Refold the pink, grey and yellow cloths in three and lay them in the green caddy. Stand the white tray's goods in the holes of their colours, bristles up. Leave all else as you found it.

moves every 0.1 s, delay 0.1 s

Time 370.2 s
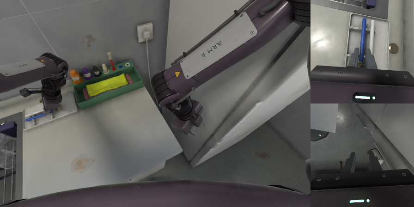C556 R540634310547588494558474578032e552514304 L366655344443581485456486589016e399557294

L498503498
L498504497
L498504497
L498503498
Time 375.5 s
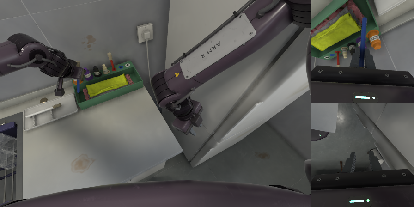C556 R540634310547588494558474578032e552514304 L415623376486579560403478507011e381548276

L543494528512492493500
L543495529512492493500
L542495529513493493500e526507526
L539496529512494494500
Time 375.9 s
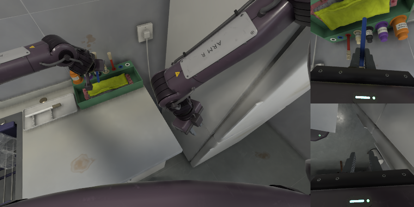C556 R540634310547588494558474578032e552514304 L434621389487568572401489492011e390551287

L535497531510494495500
L532499534508495496500
L528500537507496497500
L518503535505498498500e535509519
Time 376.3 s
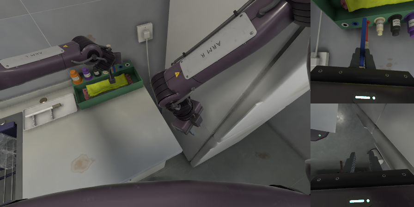C556 R539635310547588494558474578032e552514304 L448621405485560579402498483011e405557298

L507505531503499498500e531505515
L499506525
L495506518501500500500
L495504509
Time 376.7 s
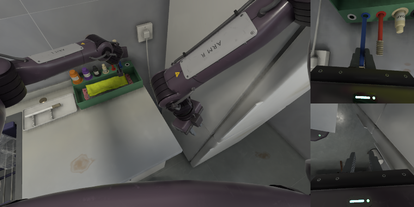C556 R539634309547588494558474578032e552514303 L449624416485558580402500481011e414559302

hold
hold
hold
hold
hold
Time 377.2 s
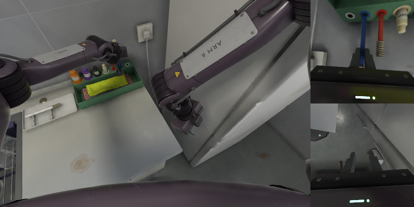C556 R539634309547588494558474577032e552514303 L449625417485558580402500481011e415559302

L500499499
L500500499
L500500499
L500499499
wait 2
L501500498
L501502498
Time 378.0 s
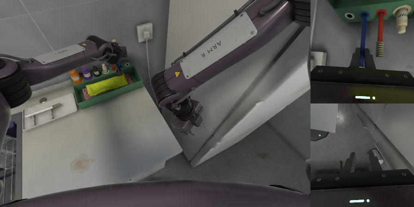C556 R539634309547588494558474578032e552514303 L449625417485558580402500481011e415559302

L501503498
L501502499
hold
hold
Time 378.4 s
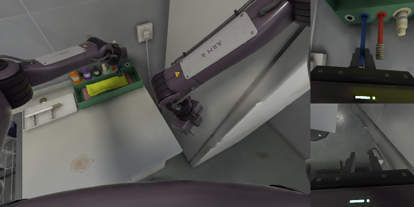C556 R539634309547588494558474577032e552514303 L449627417485558580402500481011e416560302

hold
hold
hold
L500498498
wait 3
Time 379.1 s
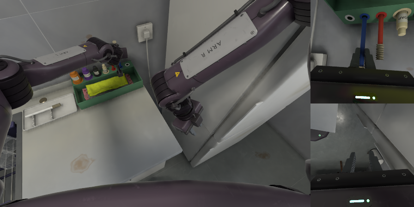C556 R539634309547588494558474577032e552514303 L449627417485558580402500482011e415560302

L501500499
L501502498
L501504498
L500505498
L501505498
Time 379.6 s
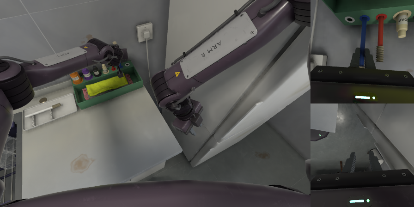C556 R539634309547588494558474577032e552514303 L449629417485558580402500481011e416561302

L501505498
L501504499
L500504499
L500504499
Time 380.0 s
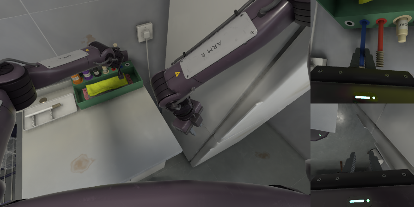C556 R539634309547588494558474577032e552514303 L449632417485558580402500481011e417562302

L500504498
L501504498
L500505498
L500505499
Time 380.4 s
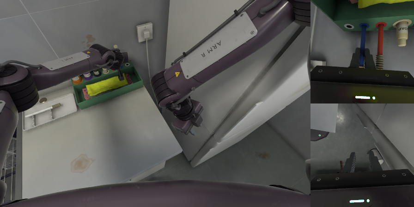C556 R539634309547588494558474577032e552514303 L449634417485558580402500481011e417564302

L500504499
L501504498
L501504498
L501504499
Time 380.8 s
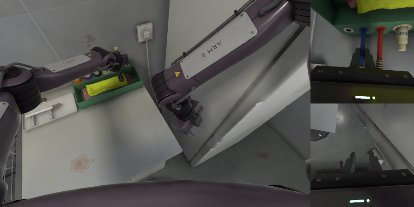C556 R539634309547588494558474577032e552514303 L449636417485557580402500481011e418565302

L501504499
L500505498
L500505498
L500504498
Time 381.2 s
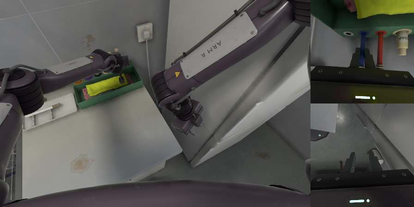C556 R539634309547588494558474577032e552514303 L449639417485558580402500482011e419567302

L500504498e508501502
L500504499
L501503499
hold
